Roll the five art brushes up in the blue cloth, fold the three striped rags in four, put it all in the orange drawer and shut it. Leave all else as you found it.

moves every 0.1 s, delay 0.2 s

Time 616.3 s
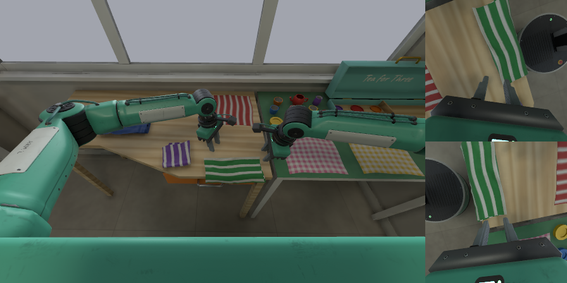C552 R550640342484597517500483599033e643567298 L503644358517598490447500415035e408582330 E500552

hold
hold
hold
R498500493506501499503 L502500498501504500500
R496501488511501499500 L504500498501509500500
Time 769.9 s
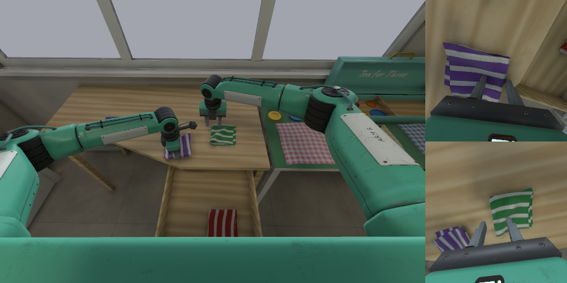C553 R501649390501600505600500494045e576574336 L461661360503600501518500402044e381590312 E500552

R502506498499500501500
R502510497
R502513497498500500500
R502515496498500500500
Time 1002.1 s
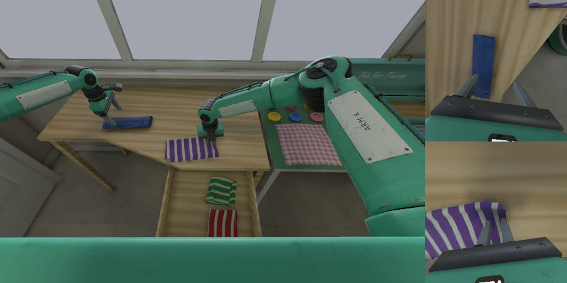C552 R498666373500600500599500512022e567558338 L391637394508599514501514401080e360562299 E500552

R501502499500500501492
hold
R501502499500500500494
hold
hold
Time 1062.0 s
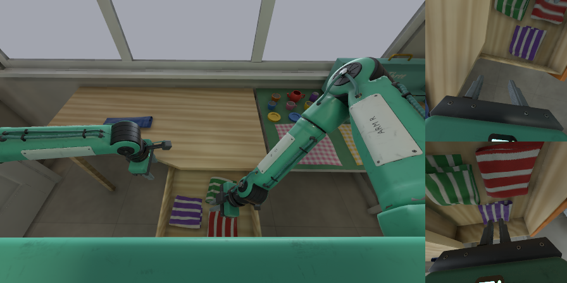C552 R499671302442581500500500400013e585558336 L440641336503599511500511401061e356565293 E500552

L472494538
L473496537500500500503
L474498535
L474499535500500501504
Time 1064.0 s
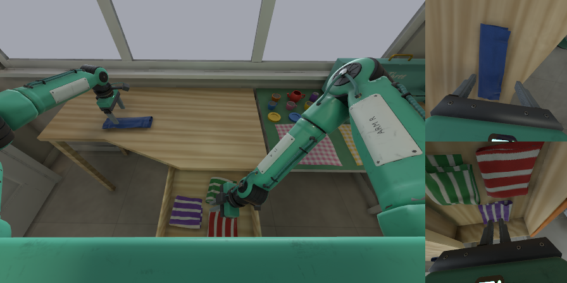C553 R499671301441581500500500400013e585558336 L386645406500600505501505400090e374568313 E500552

hold
hold
R501497500499501500500 L501499499
R502494501497503500500 L501500499
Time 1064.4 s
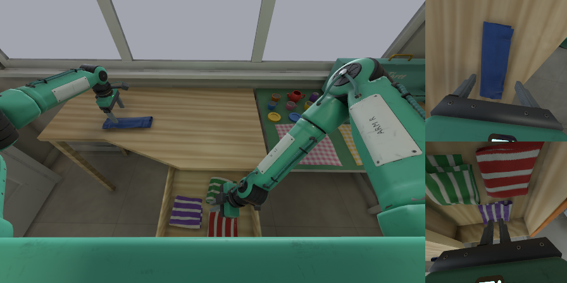C552 R499671301442581500500500400013e585558336 L386645406500600505501505400090e374568313 E500552

R504492502496505499500 L502500499
R505491502496506499500 L502500499500499500503
R506489503495507499500 L502500500
R506488503494508499500 L501501500
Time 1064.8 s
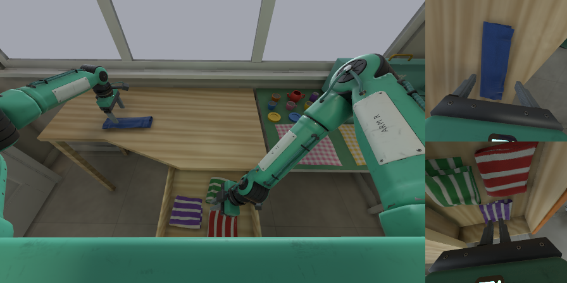C552 R500668302443582500494495400013e586555336 L386645406500600505501505400093e375569313 E500552

R507487504494510498500 L501501500
R508486504494511498500 L501501499500499500500
R509486504493511498500 L502501499
R510486504493511498500 L502501500
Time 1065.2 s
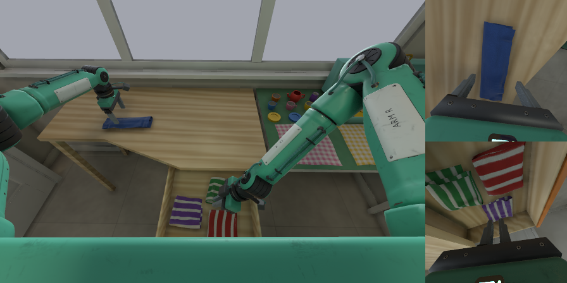C552 R503663305445583500478486403013e588548335 L386647407500600505502505400093e375569313 E500552

R510486505493512498500 L502502500500499501500
R510487505493512498500 L502502500
R511488505493512498500 L502502500
R511489504493512498500e511487494 L502502500500499500503
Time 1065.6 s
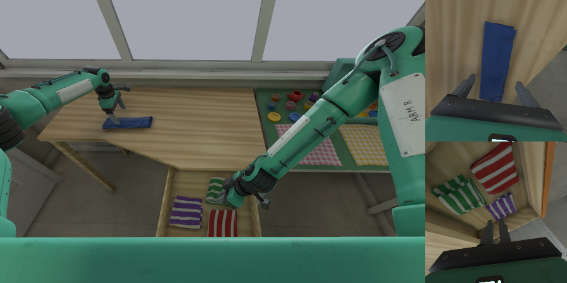C552 R507657307448585500462477410013e591541333 L387648407499600505503505400093e376570314 E500552

R511490504493512499500 L502502500
R511491504493512499500 L502502500
R511492504493512498500e509489495 L501501500
R512493505493512498500e511492494 L501503499501499500500
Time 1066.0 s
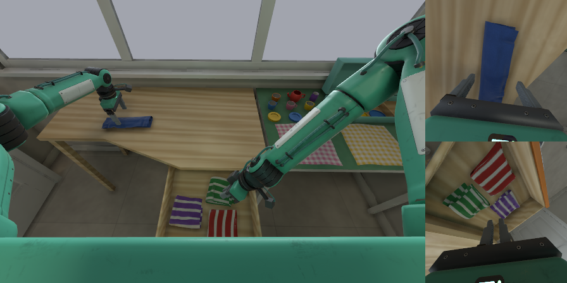C553 R511653309449586500449470420013e596536331 L387649408499600505504505400096e377570315 E500552

R513493505494512498500e512494493 L501503499
R514494505494513497500e513494493 L502503499
R514494505494513497500e512493493 L502502499
R515494506493513498500e513492492 L501502499500499500500
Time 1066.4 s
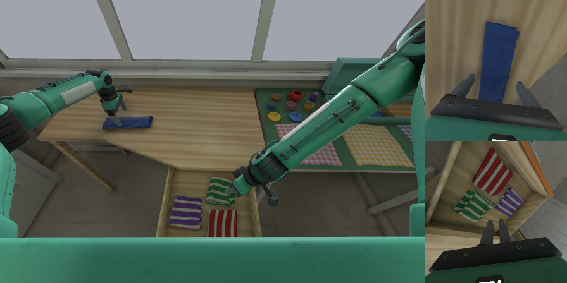C552 R517651312454589500432465435013e602533328 L387651408500600506505506400096e377571315 E500552

R516494506493514498500e514492492 L501502500
R517494506493515497500e515494491 L501502500500500500503
R517494506494514497500e514494491 L502502499500500500500
R518495506494514497500e514495490 L501502498
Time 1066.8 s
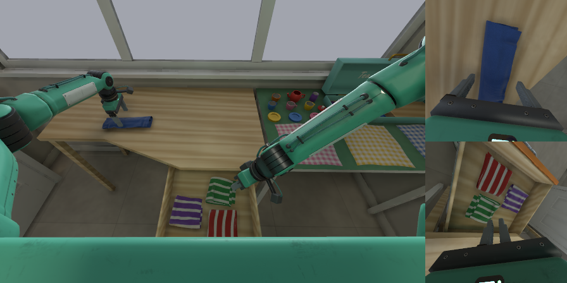C552 R523649315457590500420462454013e609531324 L387652408500600505506505400099e378572315 E500552

R518495505494514497500e514496490 L501502499
R518496504493515497500e515497490 L500503499
R518496504493515497500e516497490 L501503499
R518497504494515497500e518502489 L501503499
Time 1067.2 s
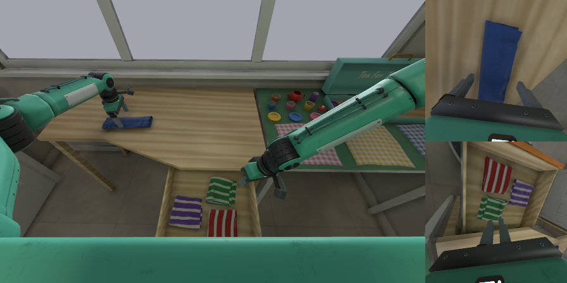C552 R529647317461592500412462473013e616529319 L387654408500600505506505400099e379573316 E500552

R518497503495514498500e523508486 L501503499
R518498502495514498500e526513484 L500503499
R519499500494514498500e526515483 L500504499
R518499500495514498500e526517482 L501504499
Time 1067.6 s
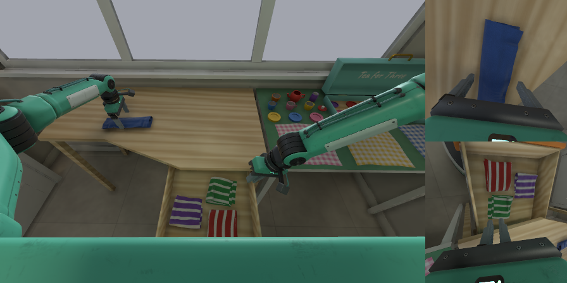C552 R537646319464593500407464498013e626532313 L387656408500600505506505400099e379574316 E500552

R518499499495515498500e525518481 L500504498
R519500498495515498500e524518480 L500503498
R520499498495516498500e523519478 L500504499
R521500498495517498500e524519476 L500504499
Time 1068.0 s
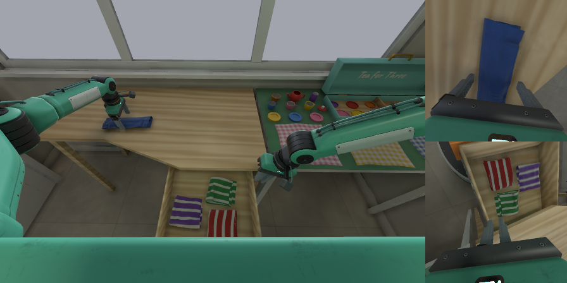C552 R545646319467594500407468520013e637540304 L387658408500600505506505400099e380575316 E500552

R523500499495517498500e523519474 L501503499
R524500499495517498500e522517473 L501503499
R523499499495518498500e519516474 L501503499
R523499499495518498500e516516475 L500503499
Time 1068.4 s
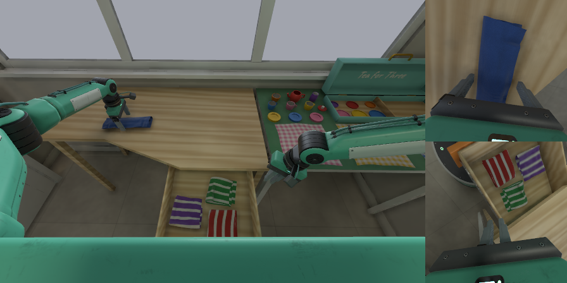C552 R554646319470595501413472542013e647547293 L387660408500600505506505400099e380576316 E500552

R522500498495517498500e513516477 L500502499
R522500499495516498500e512513478 L500502499
R520499499496515498500e511512479 L500502499
R518499499496513498500
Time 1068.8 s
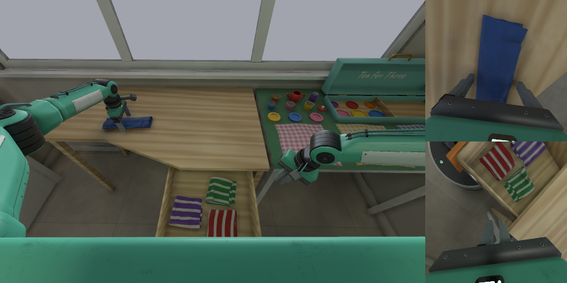C552 R564646320473596500428480566013e654553282 L387662408500600505506505400099e381577317 E500552

R515499498497511498500 L500500499
R512499499497509499500 L500500499
R508499499498506499500
R505499500499504499500
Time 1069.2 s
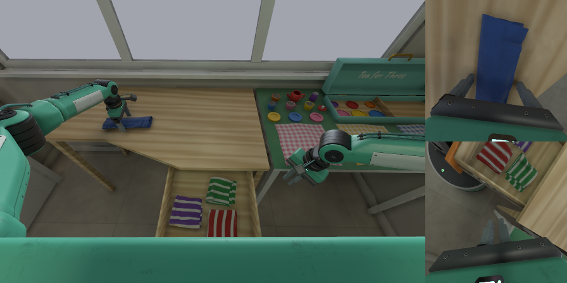C552 R570646319475597500437484576013e657555276 L387662408500600505506505400099e381578317 E500552

R503499500
hold
hold
hold
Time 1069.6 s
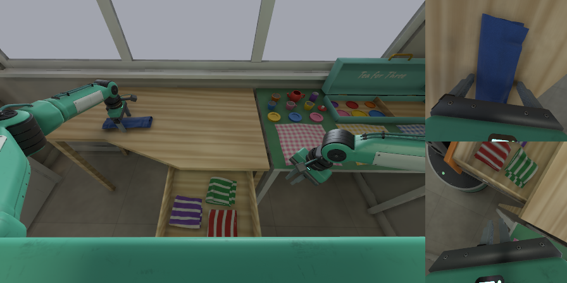C552 R571646320476597500440485579013e657555275 L387662408500600505506505400099e381578317 E500552

hold
hold
L499498498
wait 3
L500499500500500500496
L500500500
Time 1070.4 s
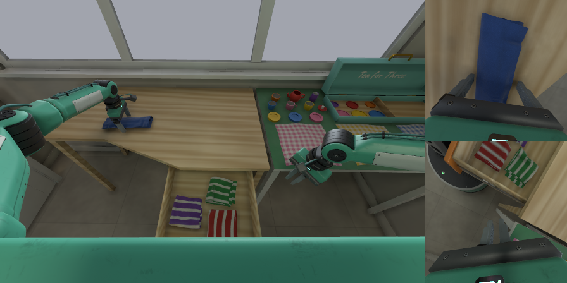C552 R571646320476597500440485578013e657555275 L387662408500600505506505400099e381578317 E500552

L500500500500500500495
L500500500
L500500501500500500497
L500501501
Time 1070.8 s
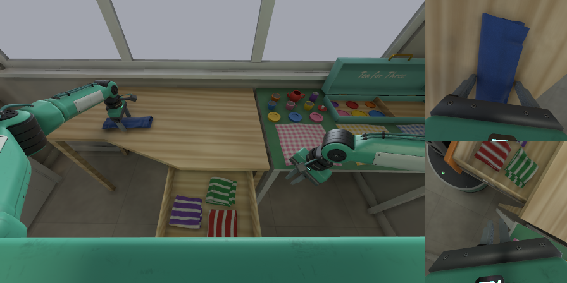C552 R571646320476597500440485578013e657555275 L387662409500600505506505400087e382578317 E500552

L500501502500500500496
L500501502
L500501502500500500496
L500501501
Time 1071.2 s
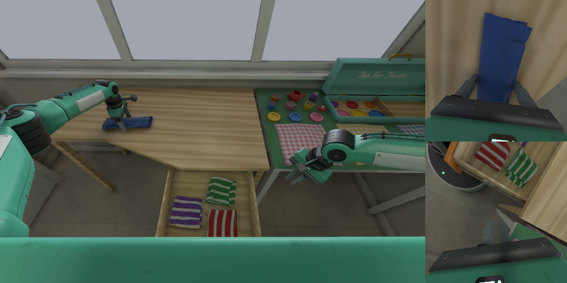C552 R571646320476597500440485578013e657555275 L387663410500600505506505400079e384579318 E500552

L500501501501500500496
L499501501
L500500500500500500500
hold
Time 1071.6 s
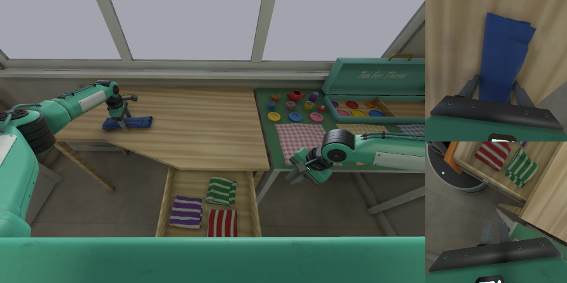C552 R571646320476597500440485578013e657555275 L387664411500600506506506400075e385580319 E500552

L500499499
hold
L500499499500500500497
hold
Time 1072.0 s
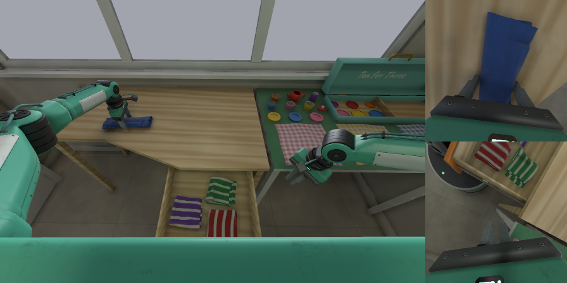C552 R571646320476597500440485579013e657555275 L387664411500600505506505400075e386580319 E500552

hold
L500499499
hold
hold
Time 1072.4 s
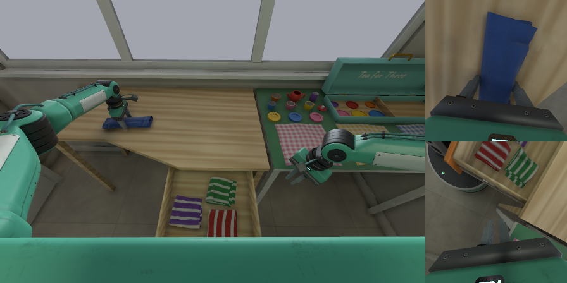C552 R571646320476597500440485579013e657555275 L387664411500600505506505400072e386580320 E500552

hold
hold
L500499499500500500496
hold
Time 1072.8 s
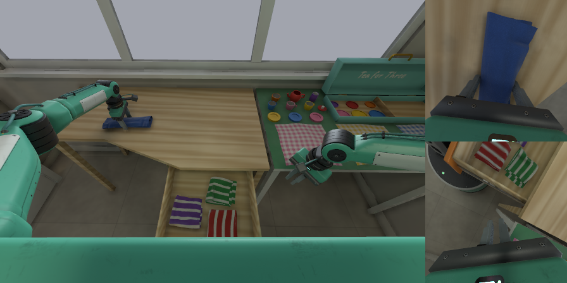C552 R571646320476597500440485579013e657555275 L387664411500600505506505400072e386580320 E500552

L500499500500500500496
L500499500
L500499501501500500496
hold
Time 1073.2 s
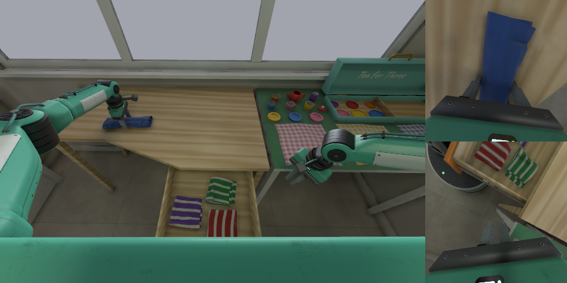C552 R571646320476597500440485579013e657555275 L387664411500600505506505400064e387580320 E500552

L499499501500500500497
L500499501
L501499501500500500496
L500499501
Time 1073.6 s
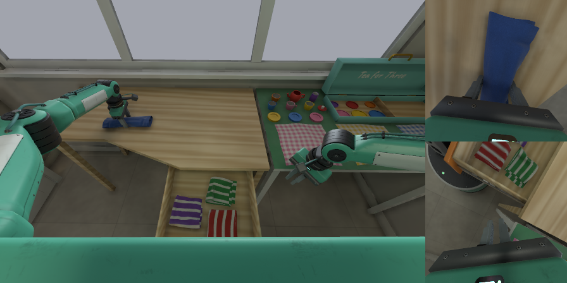C552 R571646320476597500440485579013e657555275 L387664412500600505506505400054e388580321 E500552

L500499501500500500496
L500499501
L500499501500500500496
hold
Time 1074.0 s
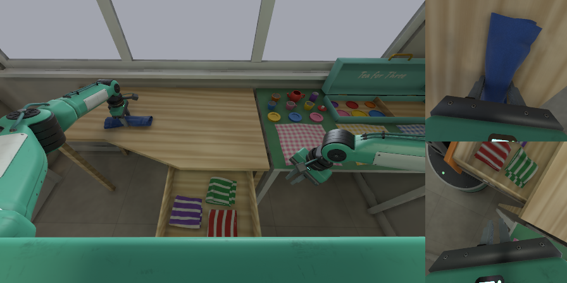C552 R571646320476597500440485578013e657555275 L387664413500600505506505400050e390581322 E500552

L500499500
hold
L500499499500500500496
hold
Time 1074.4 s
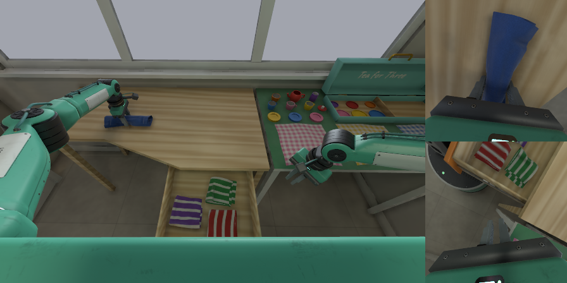C552 R571646320476597500440485578013e657555275 L387665414500600505506505400047e392581322 E500552

L500499499501500500497
hold
L500499499500500500496
hold
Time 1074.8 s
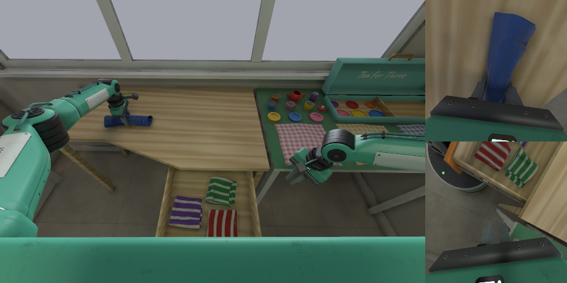C552 R571646320476597500440485578013e657555275 L387664414500600505506505400041e391581322 E500552

L500499499500500500496
hold
L500500498500500500496
hold
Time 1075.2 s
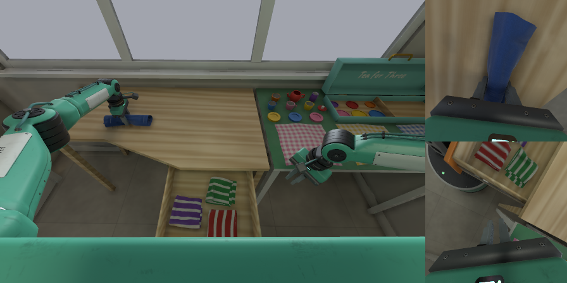C552 R571646320476597500440485578013e657555275 L387664414500600505506505400036e392581323 E500552

L500500498500500500496
hold
L500500498500500500496
hold
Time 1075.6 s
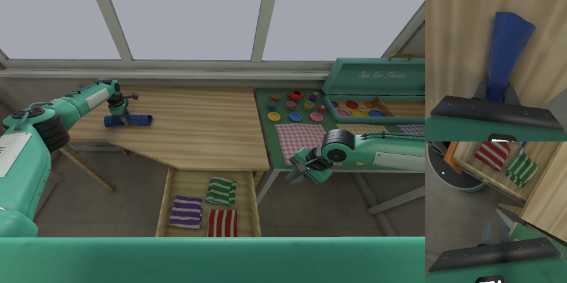C552 R571646320476597500440485578013e657555275 L387664414500600505506505400035e391581323 E500552

hold
hold
hold
hold
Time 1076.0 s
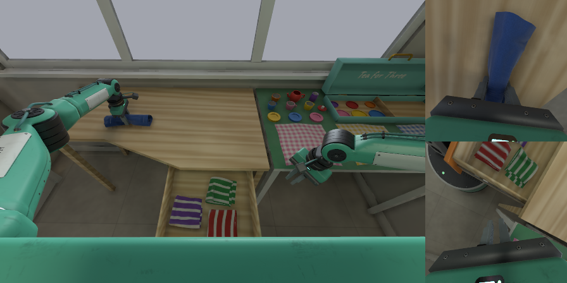C552 R571646320476597500440485578013e657555275 L387664414500600505506505400035e391581322 E500552

hold
L500499498
L501497498
L501495497
L501494497500500500506
L501492497
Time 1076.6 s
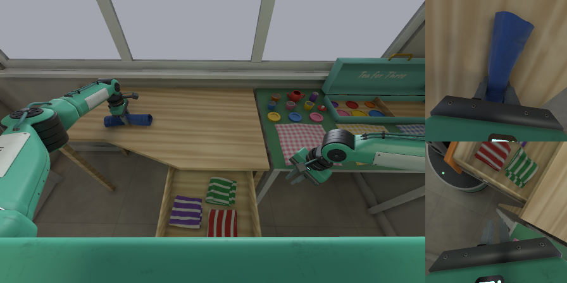C552 R571646320476597500440485579013e657555275 L387663414500600505506505400034e391580322 E500552

L500491497500500500506
L501490497
L501489497
L502489497
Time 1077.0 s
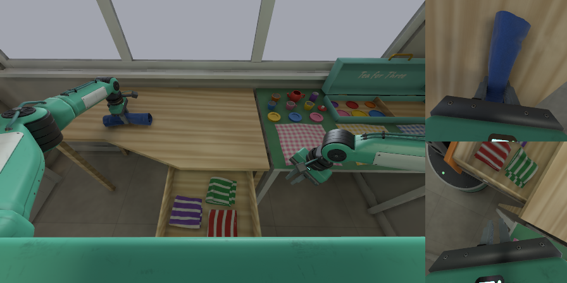C552 R571646320476597500440485578013e657555275 L387661413499600505506505400034e388579321 E500552

L501490497
L501491497
L500492497
L501493497e500494501
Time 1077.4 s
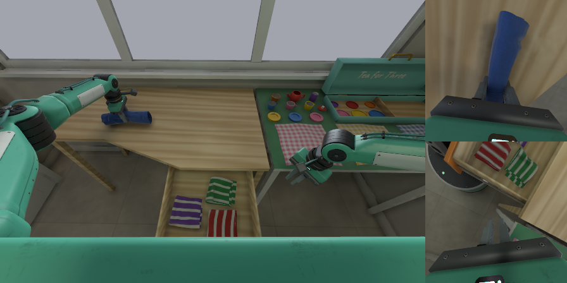C552 R571646320476597500440485579013e657555275 L388657413499600505506505400034e385577320 E500552

L501493498
L501494499
L500496498
hold
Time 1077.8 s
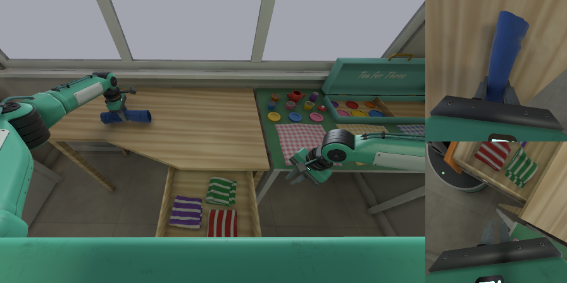C552 R571646320476597500440485579013e657555275 L388655412499600505506505400034e384574320 E500552

hold
hold
hold
hold
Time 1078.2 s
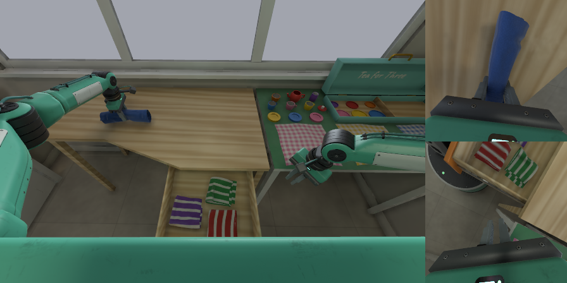C552 R571646320476597500440485579013e657555275 L388655412500600505506505400034e384574319 E500552

hold
hold
hold
hold
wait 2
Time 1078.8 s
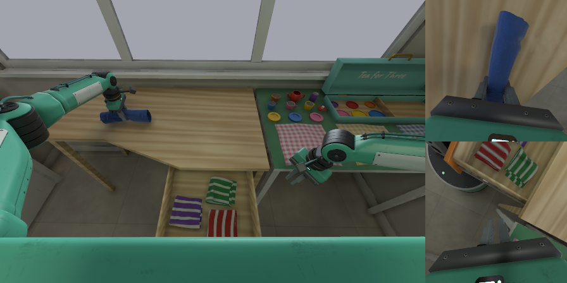C552 R571646320476597500440485578013e657555275 L388655412500600505506505400034e384574319 E500552

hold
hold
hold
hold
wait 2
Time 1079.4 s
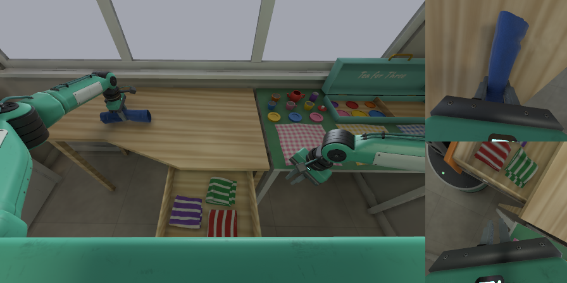C552 R571646320476597500440485579013e657555275 L388655412500600505506505400034e384574319 E500552

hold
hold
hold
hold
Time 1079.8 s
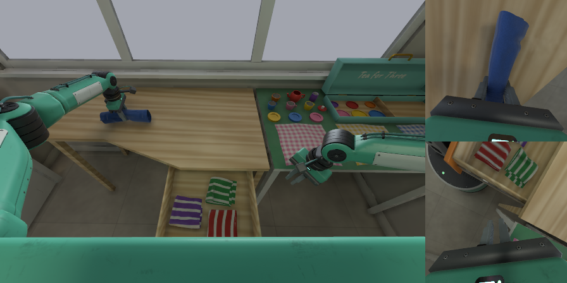C552 R571646320476597500440485579013e657555275 L388655412500600505506505400034e384574319 E500552

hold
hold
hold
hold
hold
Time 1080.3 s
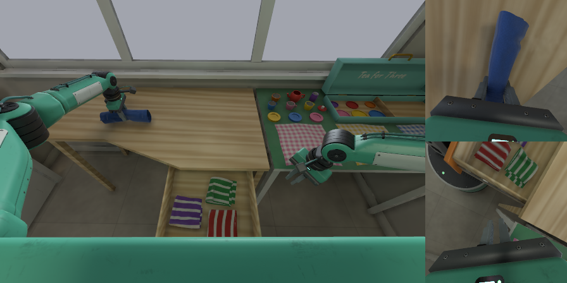C552 R571646320476597500440485579013e657555275 L388655412500600505506505400034e384574319 E500552

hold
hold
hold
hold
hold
